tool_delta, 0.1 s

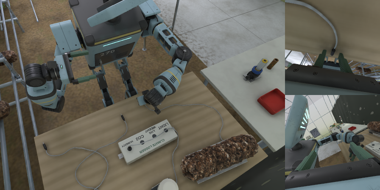R -207 555 527, 91 9 39, 36 25 -90, 110. L 34 887 573, -22 84 50, -91 0 -41, 40. Base. Camera 1768, 3 83 56, 100 -3 0

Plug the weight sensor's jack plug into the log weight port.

R500500500 L503500504500500499500 B500500500
